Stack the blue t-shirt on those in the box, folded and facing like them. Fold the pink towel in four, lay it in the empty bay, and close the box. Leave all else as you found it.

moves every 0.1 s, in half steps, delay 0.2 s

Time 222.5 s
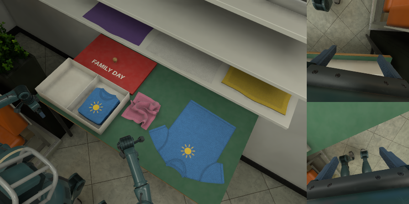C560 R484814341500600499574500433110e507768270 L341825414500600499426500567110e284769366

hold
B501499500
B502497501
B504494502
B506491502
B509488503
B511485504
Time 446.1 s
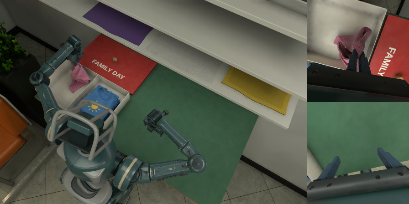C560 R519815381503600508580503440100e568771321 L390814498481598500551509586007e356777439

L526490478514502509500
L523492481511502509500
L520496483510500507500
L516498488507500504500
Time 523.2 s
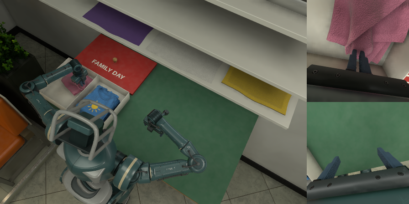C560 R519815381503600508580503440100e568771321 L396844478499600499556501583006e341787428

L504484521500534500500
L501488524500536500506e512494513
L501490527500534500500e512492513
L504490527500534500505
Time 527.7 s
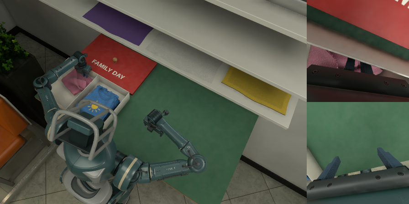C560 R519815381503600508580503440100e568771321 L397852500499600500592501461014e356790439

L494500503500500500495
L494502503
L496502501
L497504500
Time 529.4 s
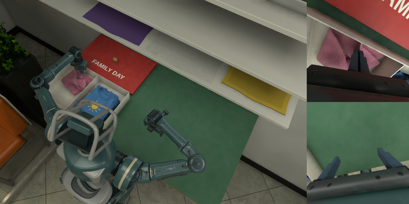C560 R519815381503600508580503440100e568771321 L393839500500600500596500471003e353787437

L488452487499476496500
L490458487500480497500
L492466489500484497500
L493474493500488497500
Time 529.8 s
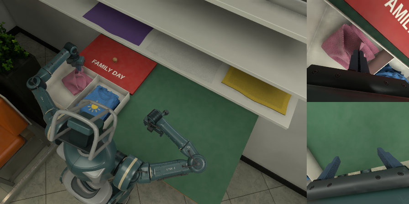C560 R519815381503600508580503440100e568771321 L391828497503600499599497487003e350785435

L494484494499490499500
L497492497
hold
hold
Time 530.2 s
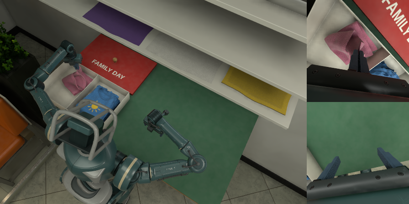C560 R519815381503600508580503440100e568771321 L389822495504600500600496497003e348783434

hold
hold
Re499500501 L497486497500494497500e493490496
L495470491500486494500
L490452487503476492500
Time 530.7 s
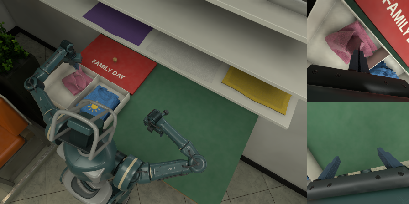C560 R519815381503600508580503440100e568771321 L389822495505600499600495498003e348783434

L488440484502470490500
L485432484500468489500
L485430484500468489500
L488432484504470487500
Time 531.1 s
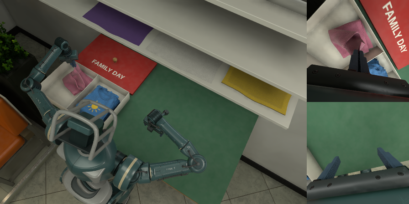C560 R519815381503600508580503440100e568771321 L387811492511599502598489516003e345781431

L490434487506470486500
L490434487507472485500
L490434487509472483500
L490432487512472483500
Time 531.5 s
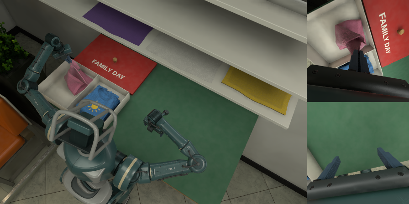C560 R519815381503600508580503440100e568771321 L384796489519598509590479537003e342779428

L492432489512474483500
L492432489509474483500
L492432489509472483500
L493430490512472483500
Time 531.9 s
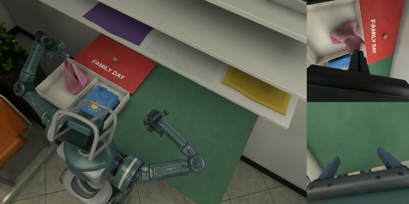C560 R519815381503600508580503440100e568771321 L382782487528594521578465552002e339778425

L495430489512474483500
L495428489513480485500
L496426490516484485500
L496424490517488483500e501484499
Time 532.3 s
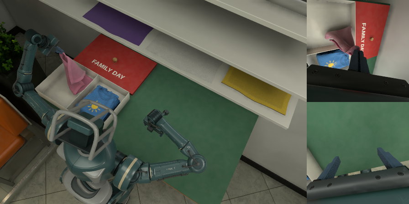C560 R519815381503600508580503440100e568771321 L381767484534588535562452562002e338777424

L497422489519490485500
L497422489517490486500
L499422490517490486500
L500424489520490486500
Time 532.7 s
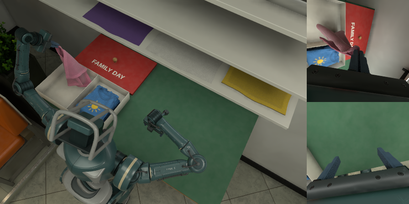C560 R519815381503600508580503440100e568771321 L380750482539578549550437560002e339773425

L500422489520490486500
L500420489517492486500
L500424489517492486500
L502432490516492488500e511472500
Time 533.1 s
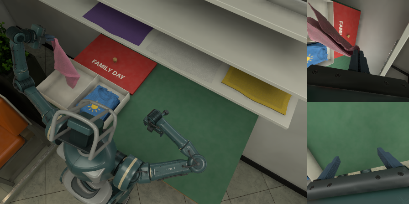C560 R519815381503600508580503440100e568771321 L380733479542567562539425554002e342769427

L502442490514492489500
L502456493510494493500
L501472496507496496500
L500486500
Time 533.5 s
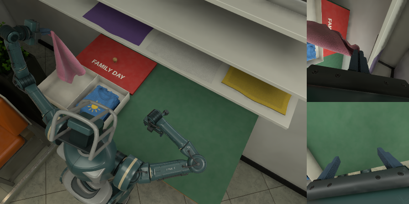C560 R519815381503600508580503440100e568771321 L380720477544556571530417547002e345763428

L500496500501500499500
hold
L500500500
hold
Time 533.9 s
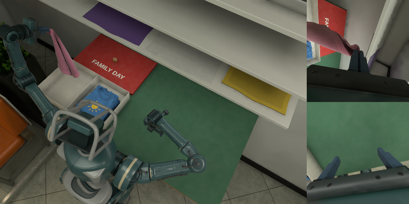C560 R519815381503600508580503440100e568771321 L380717477544554572528416546002e346761428

hold
L500500500501500499500
hold
hold
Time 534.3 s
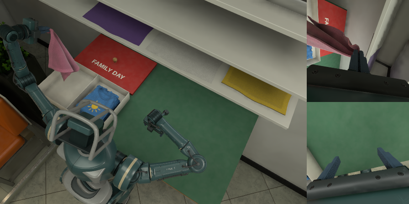C560 R519815381503600508580503440100e568771321 L380717477544554572528416546002e346761428

hold
hold
hold
hold
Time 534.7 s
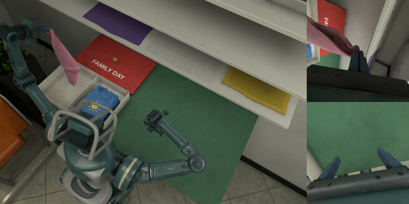C560 R519815381503600508580503440100e568771321 L380717477544553572528415546002e346761428

hold
hold
hold
hold
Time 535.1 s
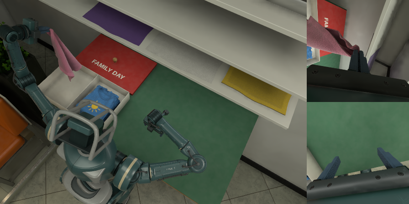C560 R519815381503600508580503440100e568771321 L380717477544553572528416546002e346761428

hold
hold
hold
hold
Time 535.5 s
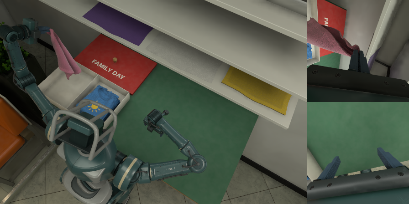C560 R519815381503600508580503440100e568771321 L380717477544553572528416546002e346761428

hold
hold
hold
hold
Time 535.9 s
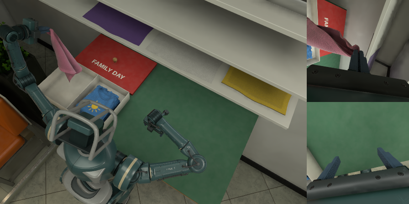C560 R519815381503600508580503440100e568771321 L380717477544553572528416546002e346761428

hold
hold
hold
hold
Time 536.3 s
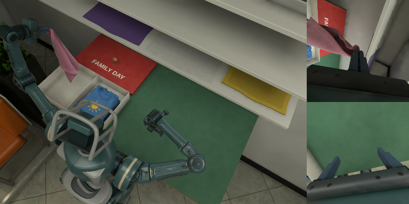C560 R519815381503600508580503440100e568771321 L380717477544553572528416546002e346761428

hold
hold
hold
hold
